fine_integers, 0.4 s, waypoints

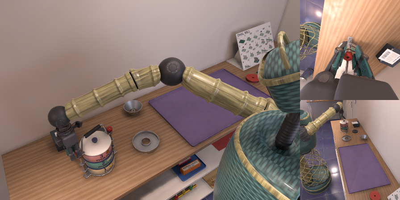R 706 425 213, 0 0 -100, 100 0 0, 26. Base. Camera -46 583 1087, 59 -49 -65, -65 -76 -3
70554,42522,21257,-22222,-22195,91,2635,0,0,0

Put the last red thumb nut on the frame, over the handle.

71520,42220,20927,-27065,-16037,42,33,0,0,3
